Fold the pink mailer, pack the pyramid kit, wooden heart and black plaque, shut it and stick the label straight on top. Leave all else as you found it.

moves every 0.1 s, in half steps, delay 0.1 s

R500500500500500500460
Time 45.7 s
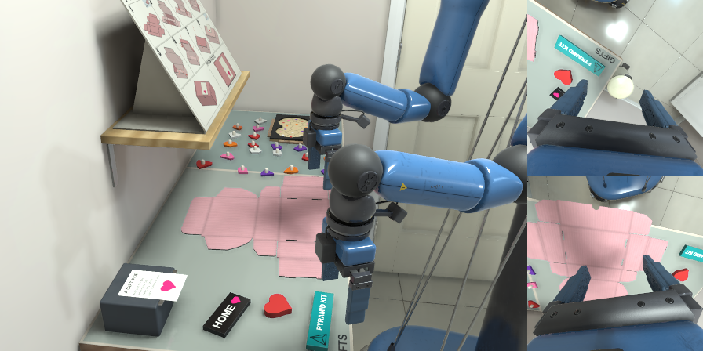C528 R536637505500600500525500403094e604601539 L533637402500600500525500403094e607593428

R503504494500516500460 L510504514500486500500
R504512484500540500460 L525510534500462502500
R508522475500554500500 L540516556500448502500
R509526469500558500460 L550520572500444502500
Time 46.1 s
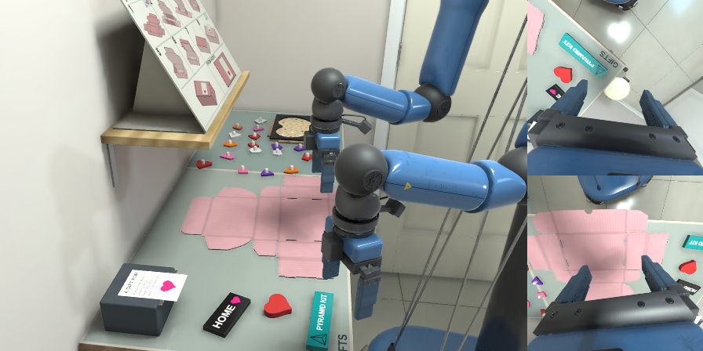C528 R536639503500600500505500400083e605601539 L537639407499600500543500410094e611595430

R509530465500558500460 L559524583500444502500
R510532461498558502460 L562526588500444502500
R512534459498558502460 L562526590502444502500
R512534459500558500468 L562526590501444504500
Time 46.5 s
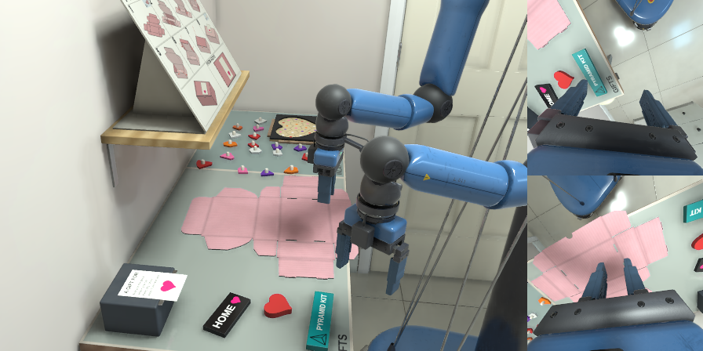C528 R538646495500600500462500408025e605601537 L549644425498600498576501435094e626600438

R510534459500560500500 L564528590502444502500
R508534459498560500500 L564528590502444502500
R508532461498558500500 L562526590504444503500
R509528465500558500500 L562526590504444503500
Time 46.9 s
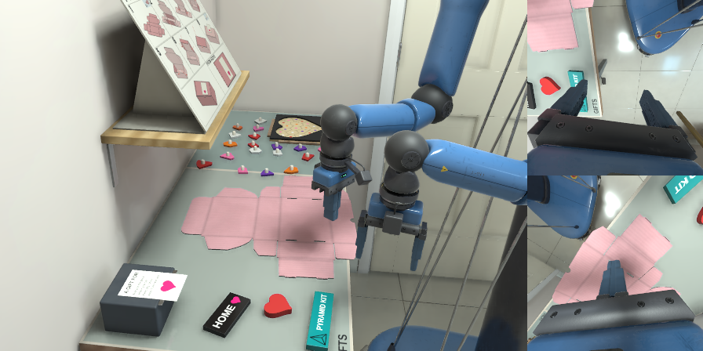C528 R540654486500600500425500434000e604600535 L563650445496600497596503473094e643602441

R508524471500558500500 L560526586504446503500
R505518477498558502500 L555524579503446505500
R504510486498544502500 L545520567503444505500
R501504496500520500500 L533514551504444503500
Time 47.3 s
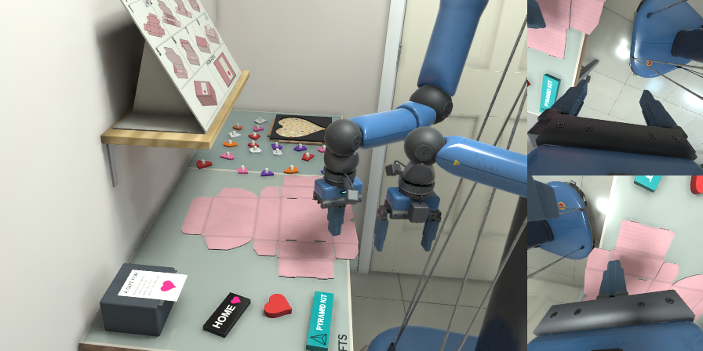C528 R542659480500600500404500471000e602600532 L576656463494600497599506514094e654602438

L519510533504458503500
R500500500 L508504513
hold
hold
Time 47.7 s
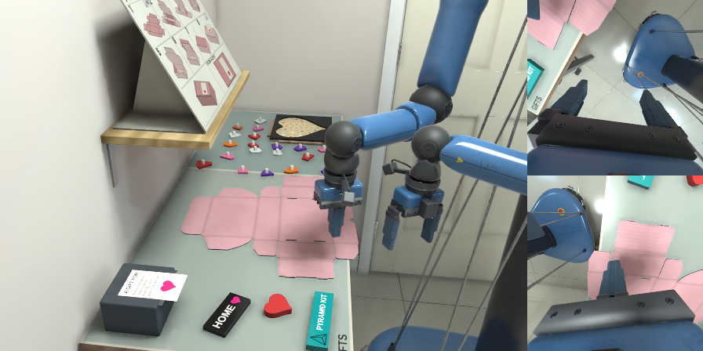C528 R542659480500600500403500476000e602600532 L580657469493600497592507538094e656601435

hold
R500504500 L500506502
R500518500e500518500 L500518502e498518502
R500532500e500536500 L500530500e498536502
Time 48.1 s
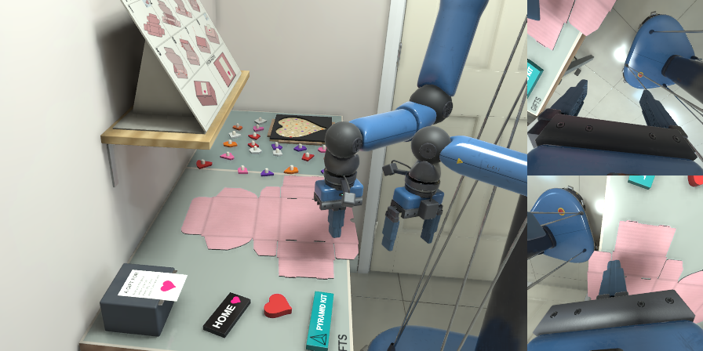C528 R542660480500600500403500475000e602600532 L580658469493600497592507538094e656601435

R500534500e500540500 L500534500e498540502
R500524500e500528500 L498526500e498528502
R500510500
L500500500500498500500
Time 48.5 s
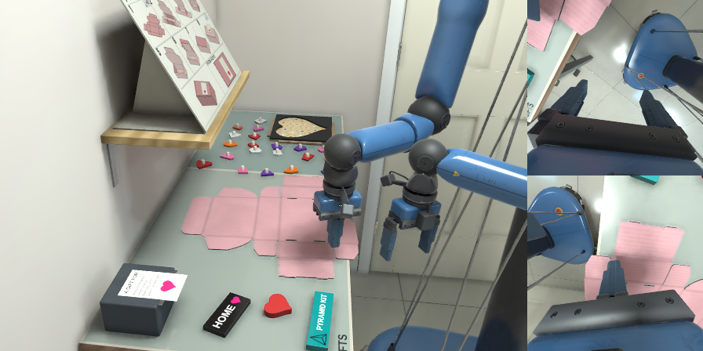C528 R542667480500600500403500475000e602607532 L580665469493600497592507537094e655609435

L502500500
hold
hold
B501499498
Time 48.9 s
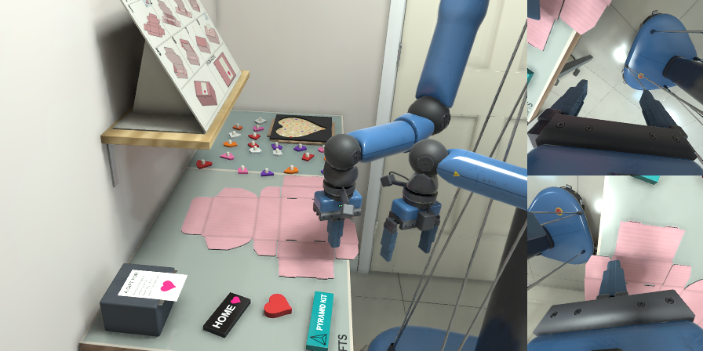C528 R542666480500600500403500475000e602607532 L580665469493600497592507538094e655609435

B505495489
B513487473
B521479456
B526472444
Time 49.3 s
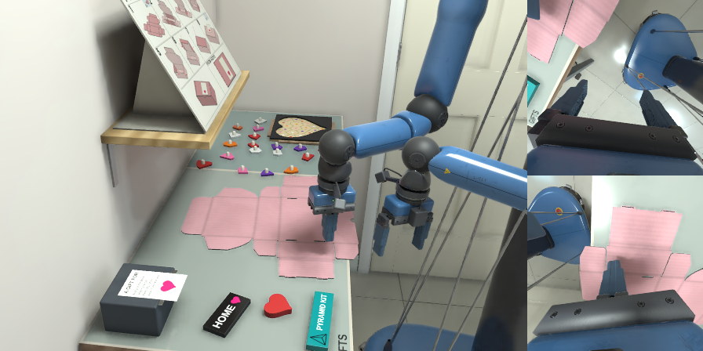C528 R538666488499600501402499481000e601607536 L575665475493600498594508533094e650609437

B528469438
B528469439
B525473444
B519479456
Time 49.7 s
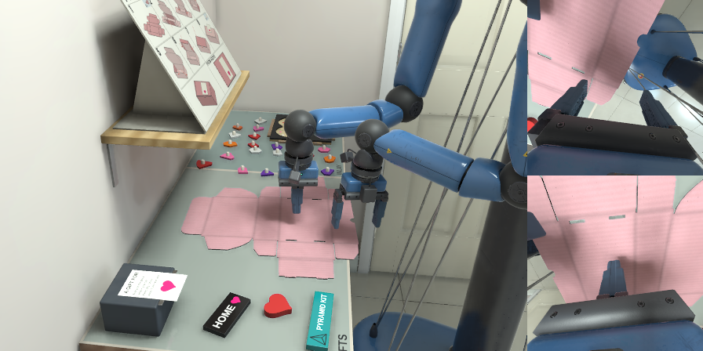C528 R521667521500600500400500499000e594607554 L555665501493600499599507515094e624609448

B512488472
hold
L503498493
hold
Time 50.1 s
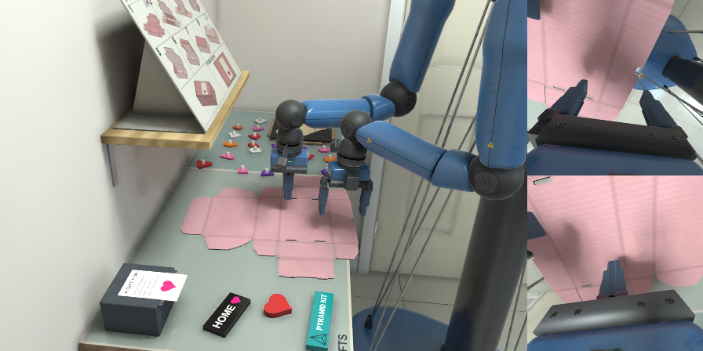C528 R518667533500600499400500506000e592607564 L551665511493600499599507508094e612609456

hold
hold
hold
hold
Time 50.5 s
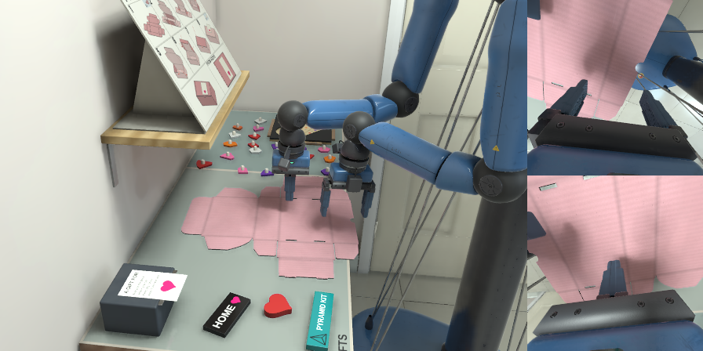C528 R519666531500600500400500506000e592607563 L551665510493600499599507508094e613609455

hold
hold
hold
R482516489 L500520498
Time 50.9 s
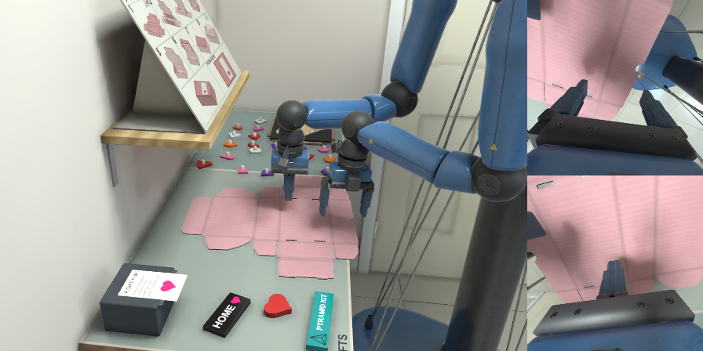C528 R518666532500600500400500506000e592607563 L551665510493600499599507508094e613609455

R460534478 L498540500
R441534477 L496544499
R432526481 L496536499
R437516488 L498522498
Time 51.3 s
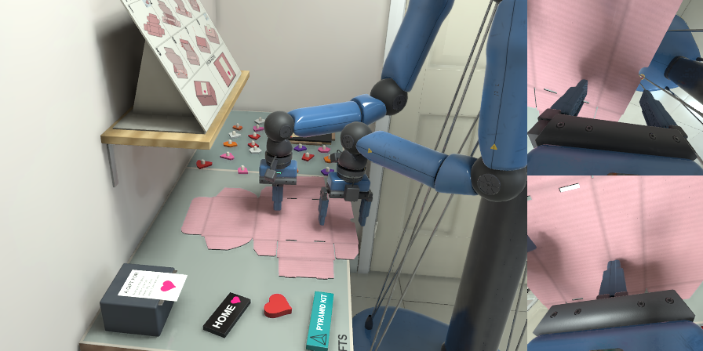C528 R509673528500600500400500506000e584605559 L551673510493600499599507508094e613609455

R450510492 L500508500
R473518496 L502506500501502504500
R494524501 L500512500499502506500
R500518502 L490510502499500504500
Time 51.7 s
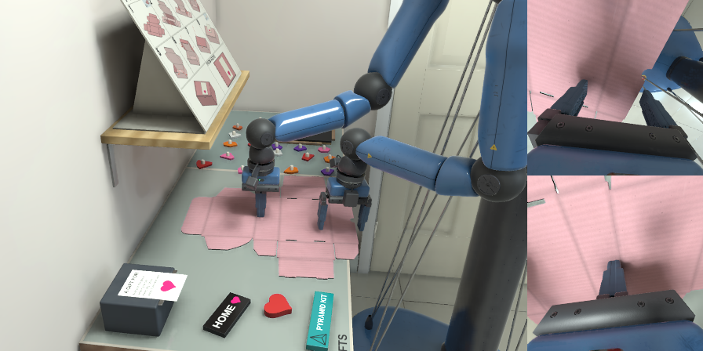C528 R500676526500600500400500506000e572599555 L550675510491600499599509507094e613609455

L482504501500500502500
L482500501
L488498500504500501500
L490490502521502507500
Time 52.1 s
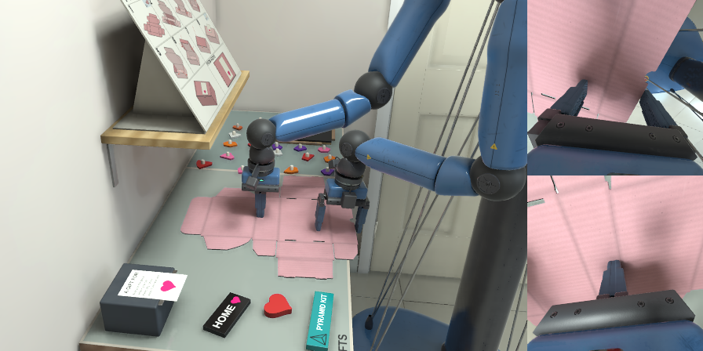C528 R499676526499600500400499506000e571599555 L549676510490600500599510507094e612609456

L492480503538506512500
L492472503548512522500
L493466505548516533500
L493458507533524539500
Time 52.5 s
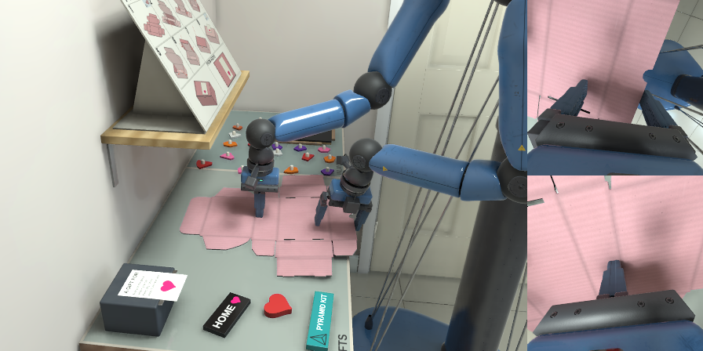C528 R499676526499600500400499507000e571599555 L548672510480594529598520505094e623607450

L493450509517528540500
L492438503504518534500
L487424496498504525476
L473414494498498512500
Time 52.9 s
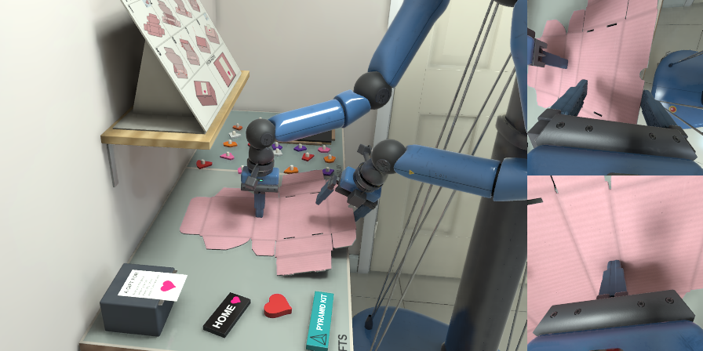C528 R499676526499600500400499507000e571599555 L547660511461582542589545494094e635602444

L457414497501498504460
L441422500500498498460
L434432503499500492460
L430446504499500484460
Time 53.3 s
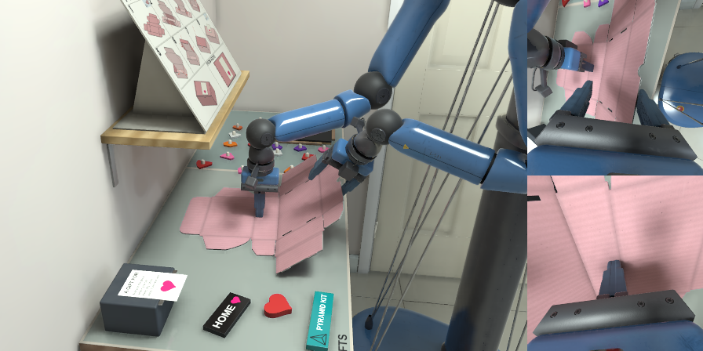C528 R499676526499600500400499507000e571599555 L538642511459581542588547495070e633603448

L431460501498500478460
L437474500498500474460
L445484501499500470466
L460490501499500468500
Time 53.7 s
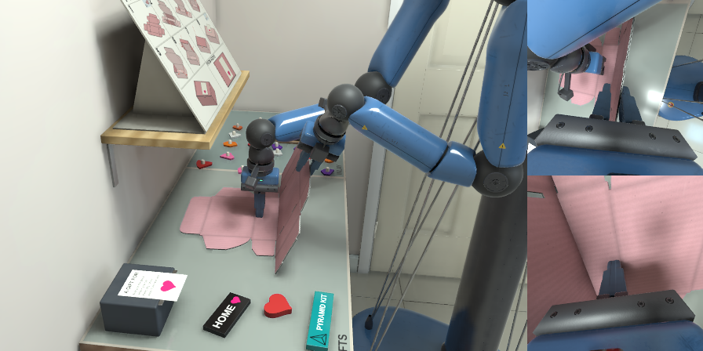C528 R499676526499600500400499507000e571599555 L524634511474587541595531494012e613609460

L474494500497500472500
L484496501499500480500
L492498499498500488500
L496500499499500494500
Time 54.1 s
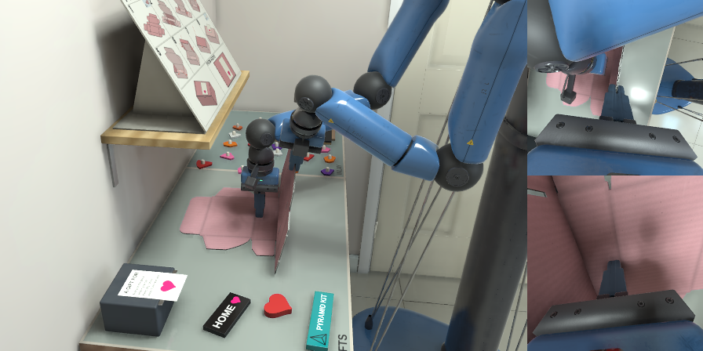C528 R499676526499600500400499507000e571599555 L519632511490591540599514494002e597609466

hold
hold
L518506499499500494500
L538512498498500488500
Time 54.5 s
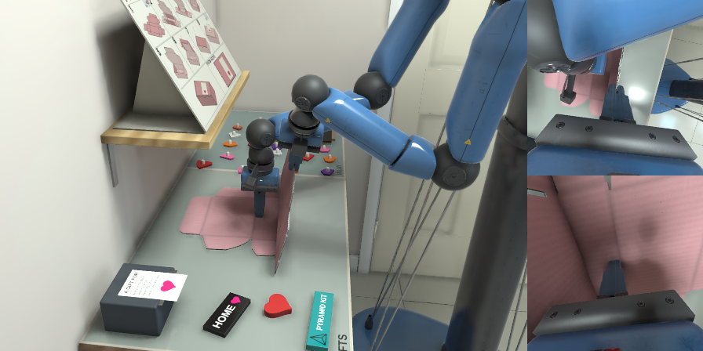C528 R499676526499600500400499507000e571599555 L520633511491591540599512494002e595609466

L552520495498500486500
R511512502 L558530496498500488500
R518496501498498500500 L558540496498500488500
R531478501494498503500 L554546495498500488500
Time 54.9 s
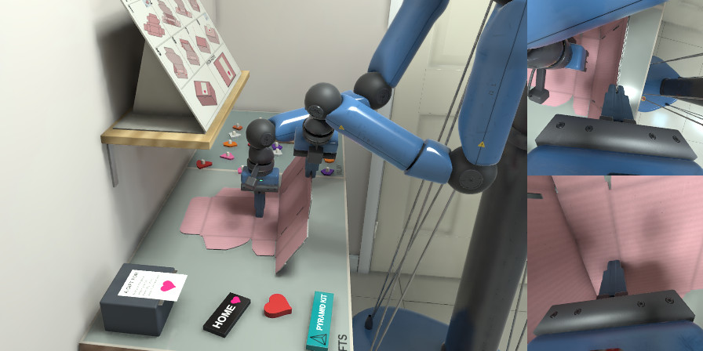C528 R499676526499600500400499506000e572599555 L531638511498592540600505494002e603609464

R544464499483498509500 L548554496499500492500
R562468498471498511500 L544560497
R573478498457498511500 L538564498
R571486498447496509500 L528562499
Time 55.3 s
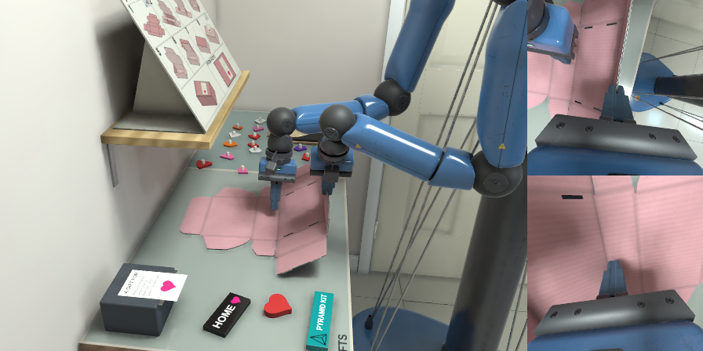C528 R511670526493598484400493505000e587606562 L541650510501592540600501494002e613609460

R560500498442496506500 L518558499
R548512498446496503500 L510554498
R530520499458498503500 L504544499
R514524500474498502500 L502534500
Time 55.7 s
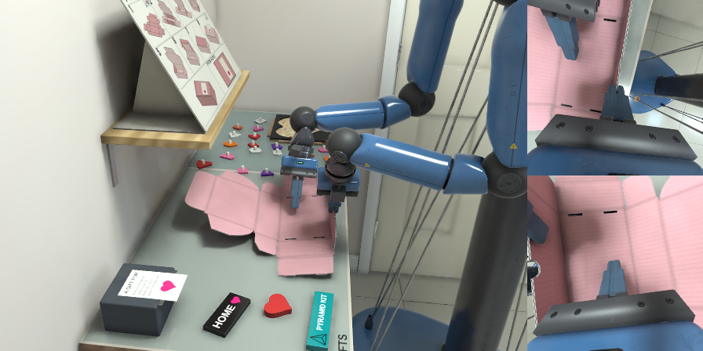C528 R523671526490584446401491506000e606609570 L545662510501592539600501494002e618608458

R506526499488498500500 L502518500
R502526500
R500518500
L500504500
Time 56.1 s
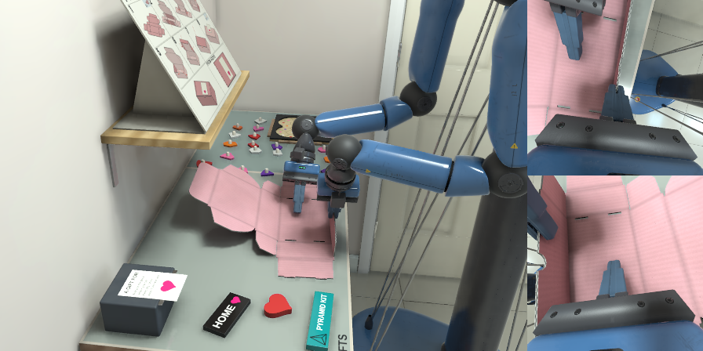C528 R524674525489578438401491506000e607609571 L545665510501592540600502494002e619608458

hold
L500504500499500494500
hold
hold
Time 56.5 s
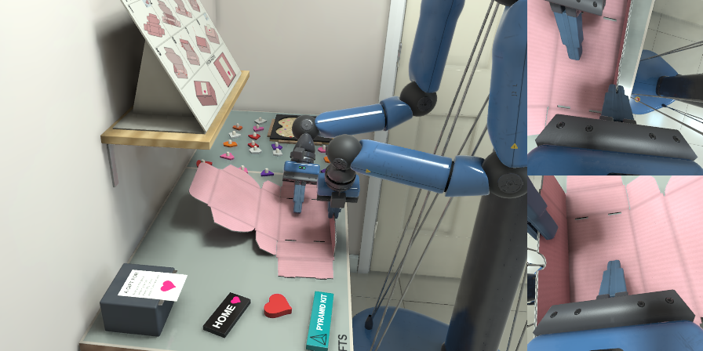C528 R524674525489578438401491506000e607609571 L545665510501592540600502494002e618608458

L500504500499500496528
hold
hold
hold
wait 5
